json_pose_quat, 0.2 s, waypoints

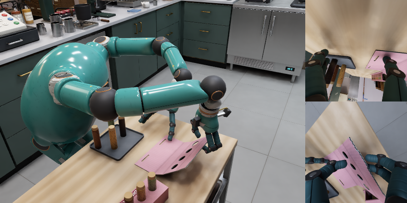R 604 -347 925, -5 17 -98, 53 -83 -17, 37, tips 0 -28 130, 12 27 131, -12 25 130. L 427 -203 866, -43 -48 -77, 82 -55 -12, 126, tips 0 75 145, 12 -74 147, -12 -74 147. Base. Camera 540 -1023 1491, -13 85 -52, 99 13 -3
{"right": {"position": [0.604, -0.347, 0.925], "rotation": [0.088, -0.957, -0.276, -0.001], "gripper": 0.037, "thumb": [0.000, -0.028, 0.130], "index": [0.012, 0.027, 0.131], "middle": [-0.012, 0.025, 0.130]}, "left": {"position": [0.427, -0.203, 0.866], "rotation": [0.109, 0.820, 0.460, -0.323], "gripper": 0.126, "thumb": [0.000, 0.075, 0.145], "index": [0.012, -0.074, 0.147], "middle": [-0.012, -0.074, 0.147]}, "base": [0.000, 0.000, 0.000]}

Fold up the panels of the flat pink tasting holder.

{"right": {"position": [0.570, -0.336, 0.937], "rotation": [0.069, -0.913, -0.401, 0.027], "gripper": 0.036, "thumb": [0.000, -0.028, 0.129], "index": [0.012, 0.028, 0.131]}, "left": {"position": [0.426, -0.201, 0.853], "rotation": [0.083, 0.813, 0.473, -0.330], "thumb": [0.000, 0.073, 0.147]}}
